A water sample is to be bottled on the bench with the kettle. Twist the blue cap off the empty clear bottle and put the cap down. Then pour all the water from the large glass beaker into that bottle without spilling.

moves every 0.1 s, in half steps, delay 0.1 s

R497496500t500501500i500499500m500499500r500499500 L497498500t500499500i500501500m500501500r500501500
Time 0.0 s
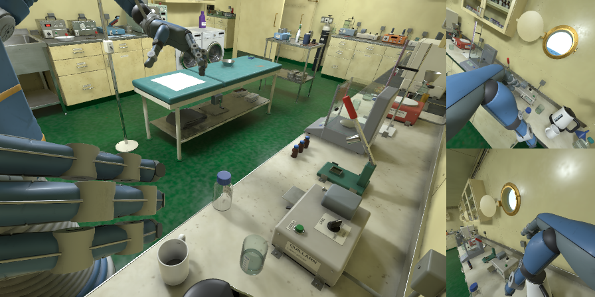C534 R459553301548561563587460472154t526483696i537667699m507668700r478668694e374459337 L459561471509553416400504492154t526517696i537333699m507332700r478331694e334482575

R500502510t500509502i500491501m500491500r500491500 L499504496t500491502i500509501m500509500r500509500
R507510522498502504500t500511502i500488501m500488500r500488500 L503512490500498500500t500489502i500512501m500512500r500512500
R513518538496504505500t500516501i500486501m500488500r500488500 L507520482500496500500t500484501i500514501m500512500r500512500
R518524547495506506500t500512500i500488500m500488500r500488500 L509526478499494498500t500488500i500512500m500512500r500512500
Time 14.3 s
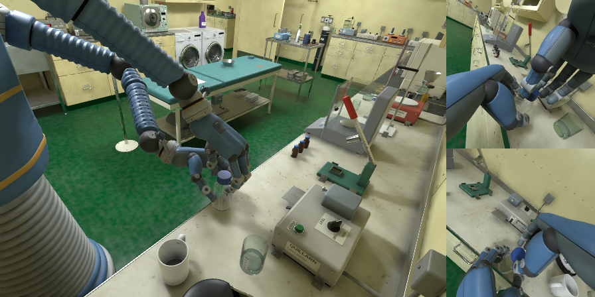C534 R507631402500600501578500437052t526535698i537613700m507614700r478615694e395502382 L506650404556547432423500436061t525469698i537383699m507381700r478387693e390583514

R492502499498524501500
hold
R494498499 L497498500
R496496501
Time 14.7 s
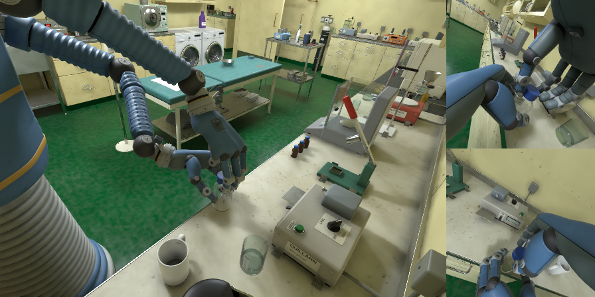C534 R506631403500600500567500426052t526535698i537613700m507614700r478615694e396506384 L506650403560548436427500432061t525469698i537383699m507381700r478387693e390584512

hold
hold
Rt500501500i500499500m500499500r500499500
Rt500505500i500495500m500495500r500495500
Ri500495500 Lt501474495
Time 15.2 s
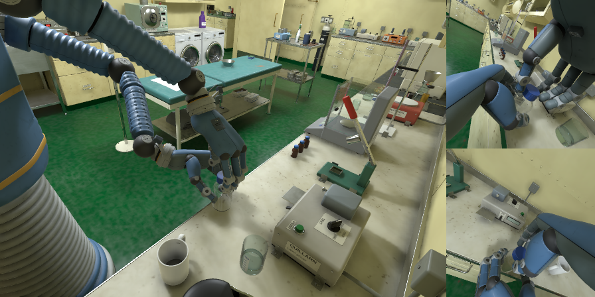C534 R506631403500600500567500426050t526537698i537612700m507612700r478613694e396506384 L506650403560548435426500432061t525469698i537383699m507381700r478387693e390584512

Rt500505500i500494500m500495500r500495500
Rt500504500i500499500m500495500r500495500
Rt500504500r500495500
Rt500505499i500495499m500499500r500494500
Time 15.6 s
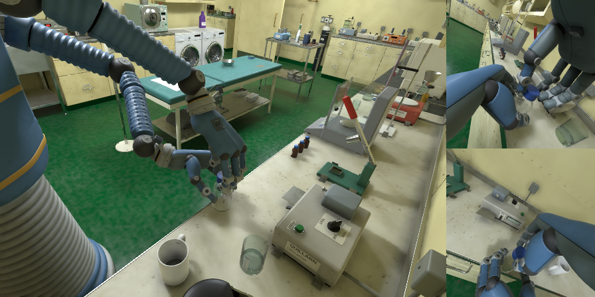C534 R506631403500600500567500426040t526541698i537609700m507606700r478606694e396506384 L505650403560548435426500432061t526469698i537383699m507381700r478387693e390584512

Rt501513497i500489498m500498499
Rt501515496i500488497m500497498
R496496498500492500500t501513497i500490498 L498498501499504498500
R496496498500478500500t501514497i500489498m501496499r500498500 L500498503499508498500
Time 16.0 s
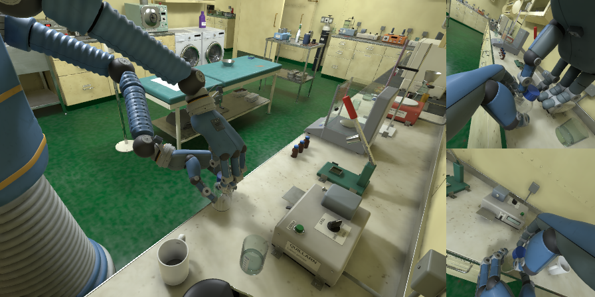C534 R506631403500600500568500426037t526543697i537607700m507605699r478602694e396506384 L505650403559548435426500432061t526469698i537383699m507381699r478387693e390584512

R498494497500452500500t501513497 L502496503499518498500
R499494498500422500500t501514497 L505496504500528500500
R498494497500400500500t501515497i499489497m500496499e511454412 L505496504500536500500
R496496498502388499500 L506496505500542500500
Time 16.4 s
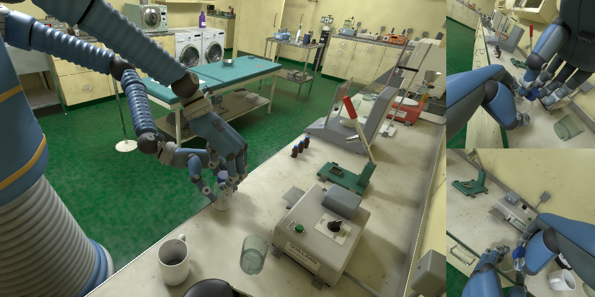C534 R507631403500600499590500456037t527543698i537607700m507605699r478601694e395497377 L506650403551547428418500443061t526469698i537383699m507381699r478387693e390581518

R493496498503396500500 L504496505500540500500
R493496500503410500500 L501496504500534500500
R493496500503424500500t501513497i500490498m500497499 L500496503500528500500
R496496501503432500500t501512497 L500496503500524500500
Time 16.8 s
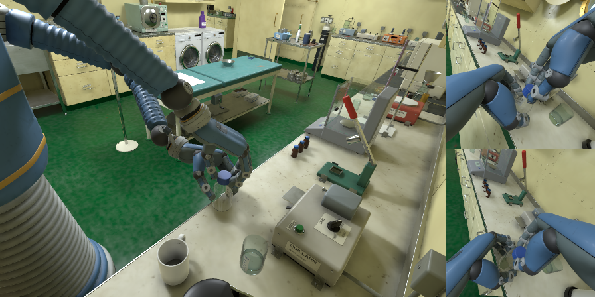C534 R506631403500600498599501511037t527543698i537607700m507605699r478601694e397493358 L506650403534547419408500461061t526469698i537383699m507381699r478387693e390578524

R497498500504438499500t501511498i500491498m500498499e538596321 L501496502500522500500
R499496498504442499500 L501498502500520500500
R499496496504446499500 L503498500500518500500
R499496496506446501500t501511498 L500498500500518500500
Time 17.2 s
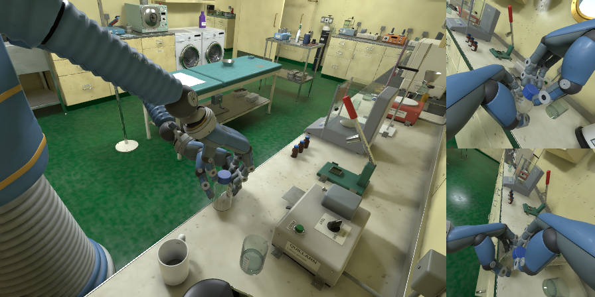C534 R506631403500600498590501544038t527542698i537607700m507605699r478601694e402505333 L506650404524547415404500473061t526469698i537383699m507381699r478387693e389578525

R498496497506446501500 L500496500500520500500
R498496497506444501500 L500498500500520500500
R498496497504444499500 L500496500500520500500
R498496497504442499500 L500498500499520498500
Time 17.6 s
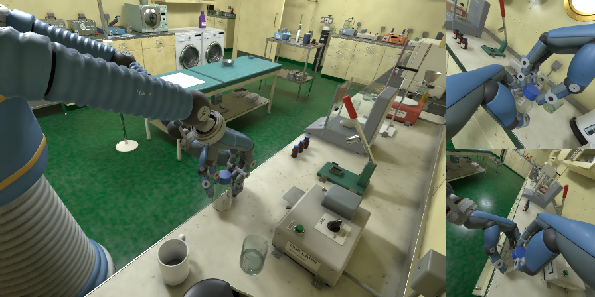C534 R506631403500600498571501570038t527542698i537606700m507605699r478601694e403523318 L506650404513547413401499484061t526469698i537383699m507381699r478387693e389579525

R496496498503446500500 L500498500499518498500
R496496498503450500500 L500498500499516498500
R497496500503466500500 L498498501500510500500
hold
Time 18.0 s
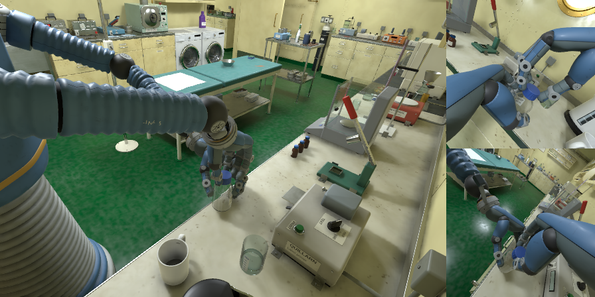C534 R506631402500600499547501588038t527542698i537607700m507605699r478601694e405536318 L507650403504547412400500495061t527469698i537383699m507381699r478387693e388582523

hold
hold
L496498501
hold
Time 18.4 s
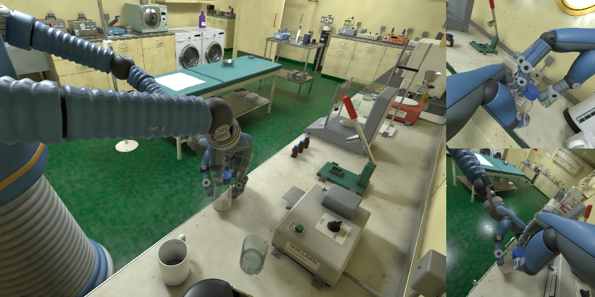C534 R506631403500600500546500589038t527542698i537607700m507605699r478601694e405537318 L506650404504547412400499495061t527469698i537383699m507381699r478387693e388582523

Rt500506499i500495499m500499500
Rt500501500i500499500m500499500
Rt500499500i500501500m500501500r500502500
Rt500498500i500503500m500503500r500503500
Rt500497500i500504500m500505500r500505500
Rt500494500i500507500m500508500r500510500
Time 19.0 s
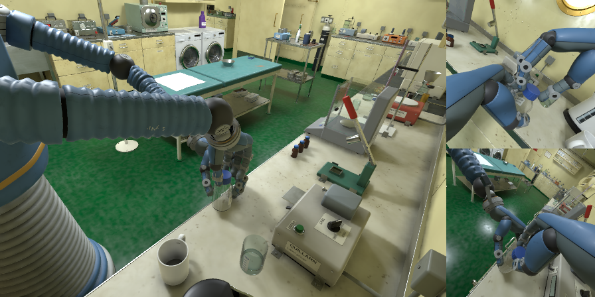C534 R506631403500600500546500589044t528539698i538610700m507608699r478604694e405537318 L506650404504547412400499495061t527469698i537383699m507381699r478387693e388582523

Rt499494500i500505500r500511500
Rt499497499
Rt499500499i499500499
Rt500502500
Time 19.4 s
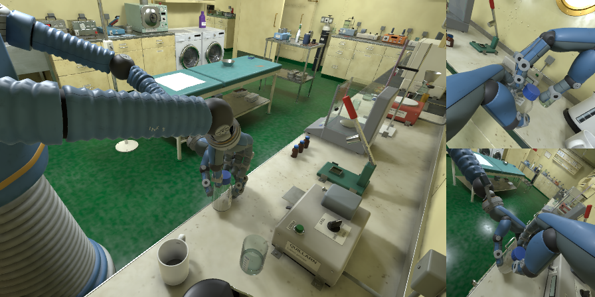C534 R506631403500600500546500589053t527535697i537614700m507614699r478614694e405537318 L506650403504547412400500495061t527469698i537383699m507381699r478387693e388582523

R496496501500506500500e505520516 L498496501500498500500
R496496501500518500500 L498496501500494500500
R494496499500534500500 L496496501500488500500
R494496499500546500500 L494496499500482500500
R494494502500552500500 L493496500500480500500
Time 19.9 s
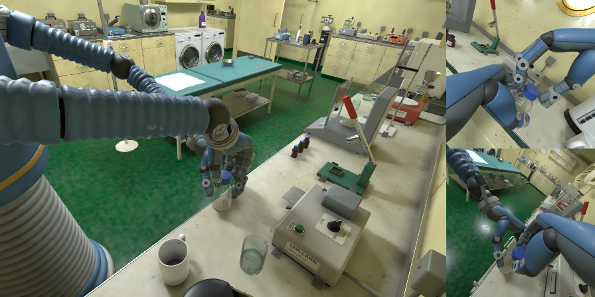C534 R506631403500600500556500583052t527536698i537614699m507614699r478615694e404532315 L506650403507547412400500491061t527469698i537383699m507381699r478387693e388581524

R495494504500556500500 L493496500500480500500r500501501
R495494504499556498500e503424550 L494496502500480500500
R495494504499556498500 L496496501500480500500
R495496504499554498500e500412600 L494498499500482500500r500503500
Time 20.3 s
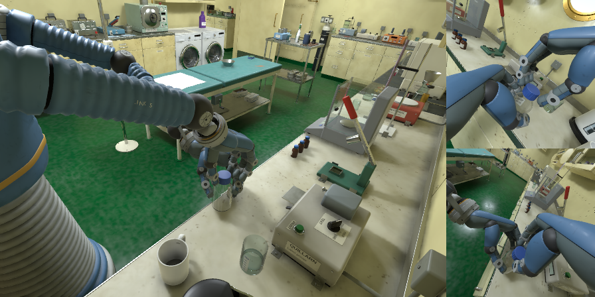C534 R506631403499600501580500560052t527536698i537614699m507614699r478615694e403516320 L506650404519547414402500479061t527469698i537383699m507381699r478387694e389578525

R495496504497552500500e495408634 L493498498500482500500
R495496504497554500500 L492498499500482500500
R497494502496558501500 L493498500500480500500
R497494502494562499500 L492498499500478500500r501501500
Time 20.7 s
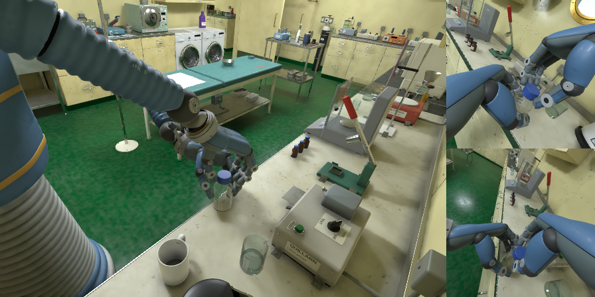C534 R506631403499600502594500533052t527536698i537614699m507614699r478615694e400498343 L506650404529547417405500468061t527469698i537383699m507381699r478388694e390576525

R498492501494566499500 L493498498500478500500
R497494502494576499500e480502650 L492498493498474501500
R497494502494592499500e488530634 L492498493498468501500
R497498502494606499500 L490498493500462500500
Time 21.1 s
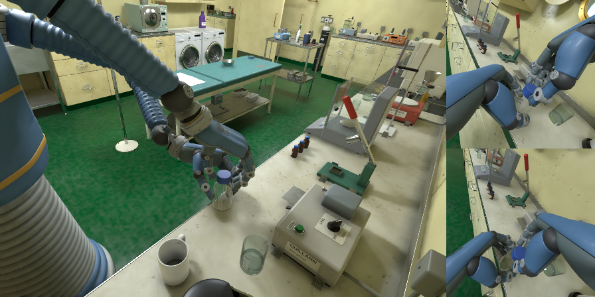C534 R506631402499600502600501493052t527536698i537614699m507614699r478615694e395492368 L506650404540547421411500455061t526469698i537383699m507381699r479387694e391577521

R497498502494612499500 L491498492500460500500
R494500505496598501500e515602574 L491498492500466500500
R492500506497576500500e521600544 L493498490500474500500
R491500504497548500500 L494498492500484500500
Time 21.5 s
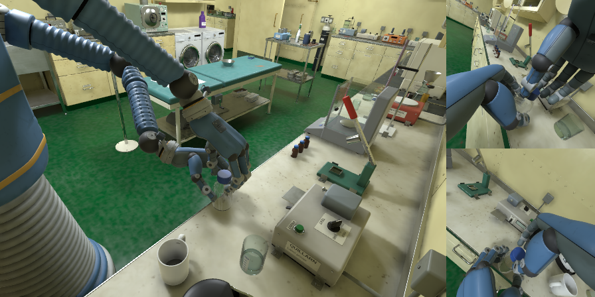C534 R507630403500600501578501437053t526535698i537614699m507614699r478615694e395502382 L506650404556547432423500436061t526469698i537383699m507381699r479387694e392580514

hold
L498496497i499516497r500503500
hold
L498498501
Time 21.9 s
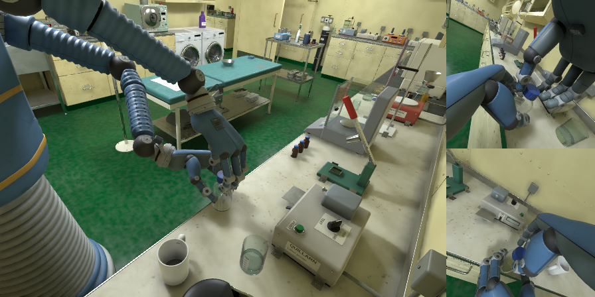C534 R506631403501600500567500426052t527536698i537614699m507614699r478615694e395506384 L506650403560548435426500432061t527469698i537383699m507381699r478388694e392580512

Lm501510497r500501500
Rt500505500i500496500m500495500r500495500
Ri500490500
Rt500505500r500495500
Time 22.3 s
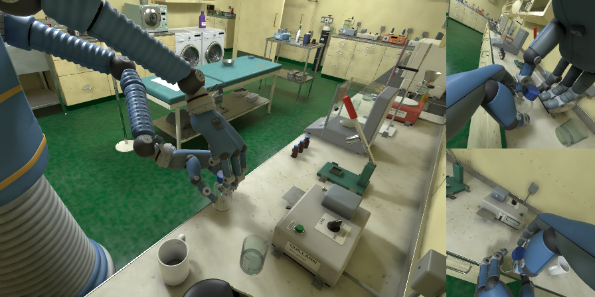C534 R506631403500600500567500426048t527538698i537612699m507611699r478612694e396506384 L506650403559547435426500433061t527469698i537383699m508381699r478388694e392580512

Rt499500500i500496500m500495500r500495500
Rt500499500i500502500r500495500
Rt500508498i500496499m500499499r500495500
Rt501519496i500490498m500499499
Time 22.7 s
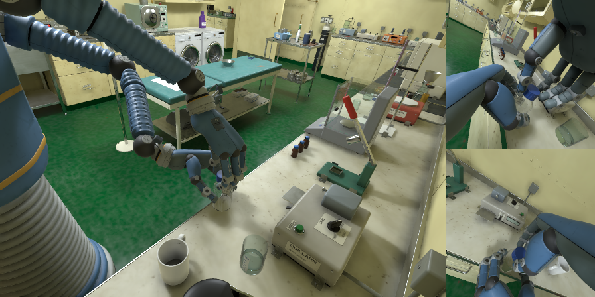C534 R506631403500600500567500426043t527539698i537608700m507606699r478606694e396506384 L506650404559547435426500433061t527469698i537383699m508381699r478387694e392580512

Rt502527493i500484496m500496498
R497496500500496500500
R497496500500484500500t502524494i499482496m501495499r500498500 L498496501499504498500
R499494498500464500500t502522495 L500496503499512498500
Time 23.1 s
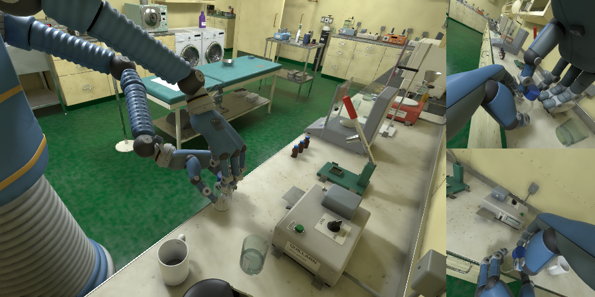C534 R506631403500600500568500426037t527544697i537608700m507605698r478604694e395505384 L506650403559548435426500433061t527469698i537383699m508382699r478388694e392580512

R498494497500432500500i499483496 L502496503499524498500
R498496497501408502500t502521495i500485496m500497499e510454420 L504496505499534498500
R496496498501390502500t502518496i500487497 L504496505500540500500e492488543
R494496499503390500500t501516496i500488497m500498499 L504496505500542500500
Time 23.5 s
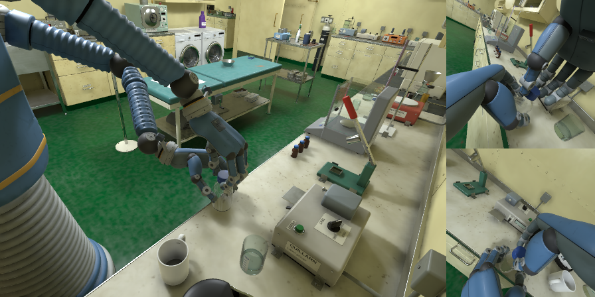C534 R506631403500600499590500457037t527543698i537607700m507605699r478602694e395495375 L506650403551547428418500443061t527469698i537383699m508382699r478388694e391577518

R494496499503404500500t501514497i499489497m500499499 L502496503500536500500
R493496500503420500500t501513497 L501496504497530500500
R496496501503430500500 L500496503499526498500
R496496501503436500500i500488497 L501496502499524498500
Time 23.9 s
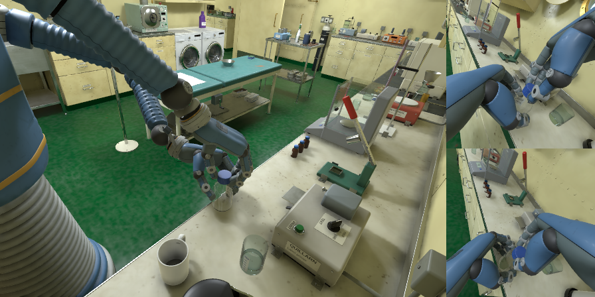C534 R506631403500600498599500511038t527543698i537607700m507605698r478602694e398494355 L506650404534547419408500461061t527469698i537383699m508382699r478388694e390576524

R497496500504440499500t501515497e540612320 L501496502500522500500
R498496497504444499500 L502496499500520500500
R498496497506446501500 L500498500500518500500
R496496495506446501500 L500498497499518498500
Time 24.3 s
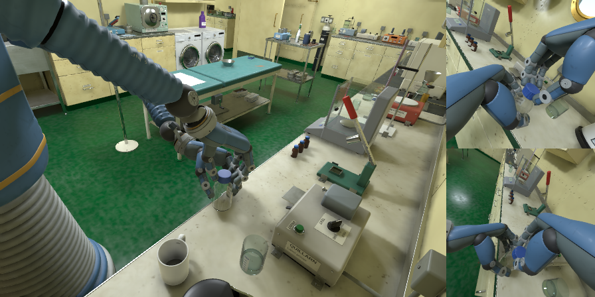C534 R506631403500600498589501545037t526543698i537607700m507605698r478602694e402507329 L506650404523547415404500473061t527469698i537383699m508382699r478387694e390576525

R498496497506444501500 L500498500499520498500
R499496498504444499500 L500496500499520498500
R499496498504442499500 L500496500500520500500
R497496500504444499500 L500496500500518500500
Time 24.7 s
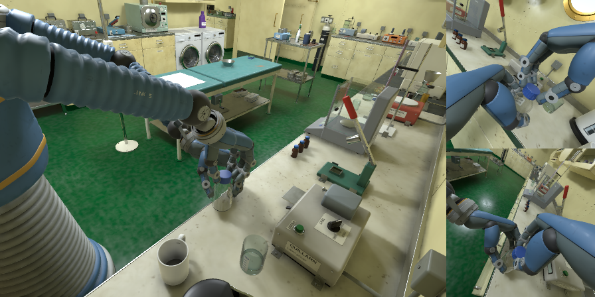C534 R506630403500600498570501571037t526543698i537607700m507605698r478602694e404525317 L506650404513547413401500485061t527469698i537383699m508381699r478387694e389579525

R496496498504448502500 L500498500500518500500
R496494501504460502500 L497498500499514498500t499474495r500502499
R496488501503476500500
R494486502
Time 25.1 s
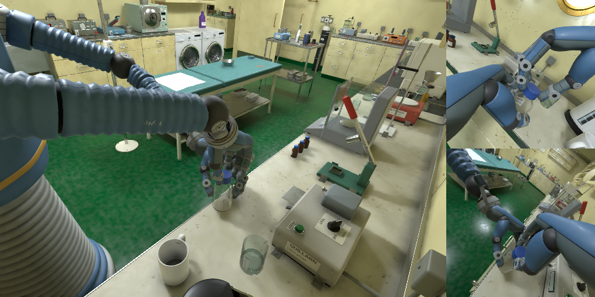C534 R506630402500600500547500588037t526543698i538607700m507605698r478602694e405537318 L507650403504548412400499495061t527469698i537383699m508382699r478388694e388582523

Lr501503499
Rt502514497
hold
hold
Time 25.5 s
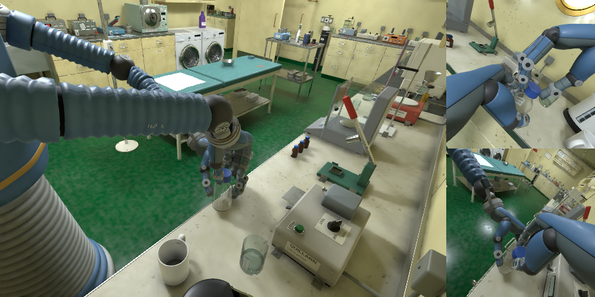C534 R506629402500600500545500589038t526543698i538607700m507605698r478602694e405536317 L506650404504547412400500496061t527469698i537383699m508382699r479387693e388583523

hold
R497496502
R498496504
hold
hold
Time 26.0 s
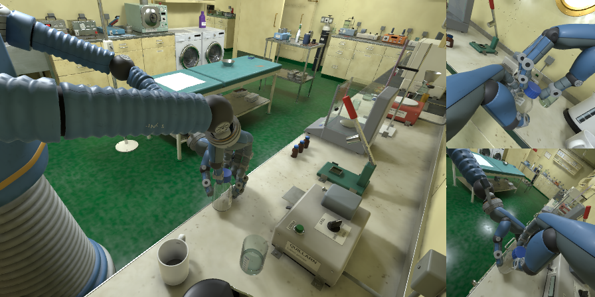C534 R506629403500600500545500589038t526543698i538607700m507605698r478602694e405536318 L506650404504547412400500495061t527469698i537383699m508382699r479388693e388583523

R497496502
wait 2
R497480502t503514497i499488497m500498500 L496496501t499487498i499508499m500505499r500501500
R497466500500502500500e504506519 Lt501500500i500501500m500501500r500501500
R502452489500510500500e499494506 L497496502t500502500i500499500m500499500r500498500
